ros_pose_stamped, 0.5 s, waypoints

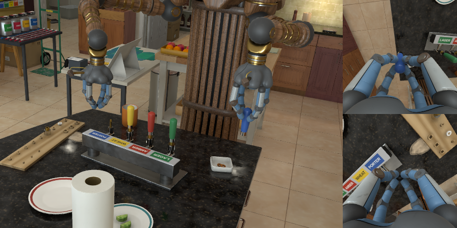R 778 -247 209, 0 -1 -100, -100 -5 0, 15, tips 0 -17 178, 16 0 178, 0 17 178, -18 -1 178. L 864 417 361, 0 0 -100, 71 -71 0, 22, tips 0 21 178, 20 0 179, 0 -21 179, -22 0 178. Base. Camera 2074 653 860, -85 -36 -40, -42 90 8
right_pose: {position: {x: 0.7782, y: -0.2471, z: 0.2086}, orientation: {x: 0.723, y: -0.690, z: 0.005, w: 0.001}}
right_gripper: {position: 0.0146}
right_thumb: {thumb_x: 0.0000, thumb_y: -0.0169, thumb_z: 0.1783}
right_index: {index_x: 0.0164, index_y: 0.0003, index_z: 0.1781}
right_middle: {middle_x: -0.0003, middle_y: 0.0173, middle_z: 0.1781}
right_ring: {ring_x: -0.0177, ring_y: -0.0008, ring_z: 0.1777}
left_pose: {position: {x: 0.8642, y: 0.4172, z: 0.3606}, orientation: {x: -0.924, y: -0.382, z: 0.000, w: 0.000}}
left_gripper: {position: 0.0222}
left_thumb: {thumb_x: 0.0000, thumb_y: 0.0207, thumb_z: 0.1778}
left_index: {index_x: 0.0200, index_y: 0.0004, index_z: 0.1786}
left_middle: {middle_x: -0.0002, middle_y: -0.0212, middle_z: 0.1786}
left_ring: {ring_x: -0.0217, ring_y: 0.0000, ring_z: 0.1782}
base: {forward: 0.0000, left: 0.0000, turn_left: 0.000}

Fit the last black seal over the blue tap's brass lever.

right_pose: {position: {x: 0.7817, y: -0.1738, z: 0.2222}, orientation: {x: 0.789, y: -0.614, z: 0.003, w: 0.002}}
right_gripper: {position: 0.0001}
right_thumb: {thumb_x: 0.0000, thumb_y: -0.0086, thumb_z: 0.1741}
right_index: {index_x: 0.0027, index_y: 0.0015, index_z: 0.1703}
right_middle: {middle_x: -0.0009, middle_y: 0.0041, middle_z: 0.1708}
right_ring: {ring_x: -0.0055, ring_y: -0.0019, ring_z: 0.1708}
left_pose: {position: {x: 0.8642, y: 0.4180, z: 0.3606}, orientation: {x: -0.924, y: -0.382, z: 0.000, w: 0.000}}
left_gripper: {position: 0.0073}
left_thumb: {thumb_x: -0.0020, thumb_y: 0.0093, thumb_z: 0.1716}
left_index: {index_x: 0.0048, index_y: 0.0011, index_z: 0.1706}
left_middle: {middle_x: -0.0005, middle_y: -0.0051, middle_z: 0.1704}
left_ring: {ring_x: -0.0047, ring_y: 0.0000, ring_z: 0.1691}
